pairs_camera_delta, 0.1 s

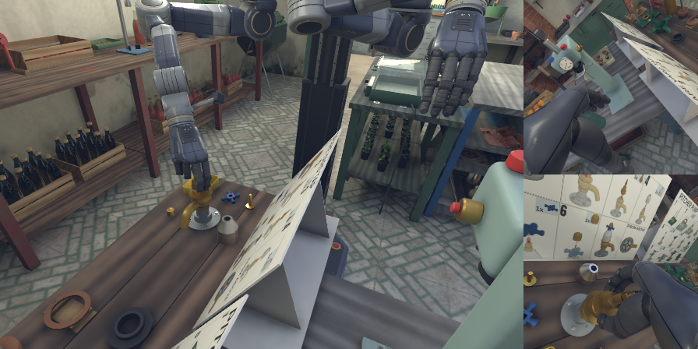R -152 16 718, -3 83 56, 43 52 -74, 32, tips 15 23 124, 24 70 125, 6 70 125, -10 43 56, -22 42 51. L 300 -140 534, -3 83 56, 41 -50 76, 96, tips 15 12 123, 21 -106 124, 4 -106 125, -13 -107 122, -28 -104 102. Base. Camera 546, 4 -83 -56

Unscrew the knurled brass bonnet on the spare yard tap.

R: position x=+1 y=-1 z=-2 rotation rx=+0.4 ry=-13.9 rz=-8.9 grip=-15 thumb thumb_x=+1 thumb_y=+28 thumb_z=-9 index index_x=-2 index_y=-14 index_z=-4 middle middle_x=+0 middle_y=-13 middle_z=-5 ring ring_x=+0 ring_y=+0 ring_z=+0 little little_x=+0 little_y=+0 little_z=+0 | L: position x=+0 y=+0 z=+0 | base forward=+0 left=+0 turn_left=+0.0
